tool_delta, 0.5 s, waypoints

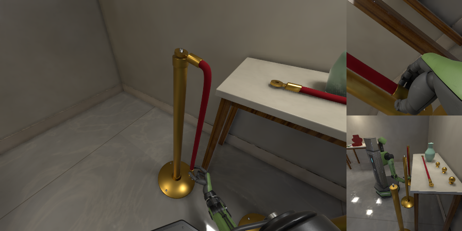R 112 753 358, -82 -1 57, 57 0 82, 26, tips 15 24 124, 24 65 125, 6 65 126, -10 40 66. Base. Camera 1027, 0 67 74, 100 0 0

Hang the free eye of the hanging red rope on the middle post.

R500500500500500500482t502522494i499492497m500490496r500500497 B500500500
